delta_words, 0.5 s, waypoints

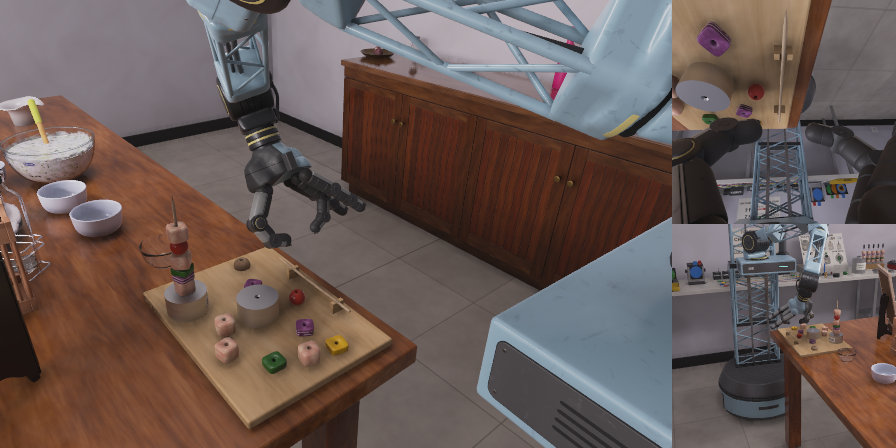R -51 473 810, 38 86 -34, 76 -7 65, 46, tips 0 -36 158, 30 125 157, 0 34 160, -30 125 157. Camera 594, 1 48 88, 100 -2 0

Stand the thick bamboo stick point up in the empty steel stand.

R down 53 open 1t500500500i500500500m500501500r500500500
